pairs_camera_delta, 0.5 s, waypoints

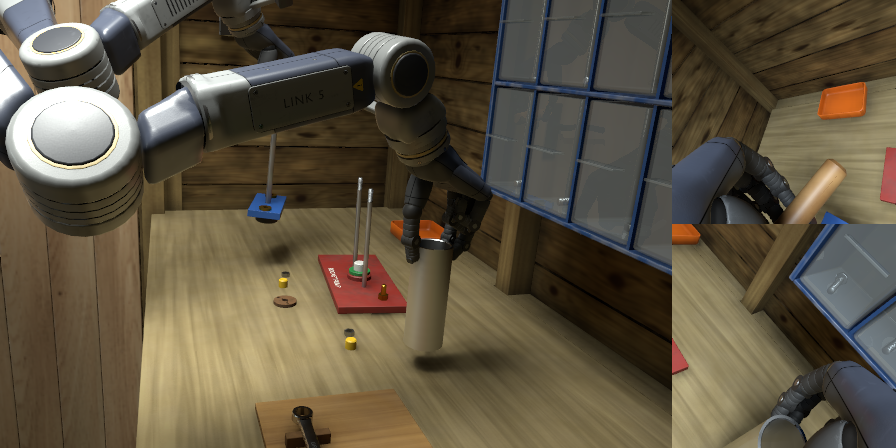R 119 30 728, -9 95 29, 82 -9 56, 42, tips 15 14 124, 24 71 126, 6 72 125, -10 42 56, -22 42 51. L -105 -203 1033, -5 96 27, -58 19 -79, 18, tips 13 -25 125, 20 -63 125, 4 -55 127, -13 -54 122, -28 -57 109. Base. Camera 377, 5 -96 -27

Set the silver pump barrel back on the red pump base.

R: position x=-104 y=-68 z=+141 rotation rx=+0.5 ry=-8.8 rz=-2.5 grip=-15 thumb thumb_x=+1 thumb_y=+16 thumb_z=-2 index index_x=-1 index_y=-7 index_z=-1 middle middle_x=+0 middle_y=-8 middle_z=-2 ring ring_x=+0 ring_y=+0 ring_z=+0 little little_x=+0 little_y=+0 little_z=+0 | L: position x=+0 y=-1 z=+0 grip=-15 thumb thumb_x=+0 thumb_y=-12 thumb_z=-3 index index_x=+0 index_y=+1 index_z=+0 middle middle_x=+1 middle_y=+11 middle_z=-6 ring ring_x=+0 ring_y=+0 ring_z=+0 little little_x=+0 little_y=+0 little_z=+0
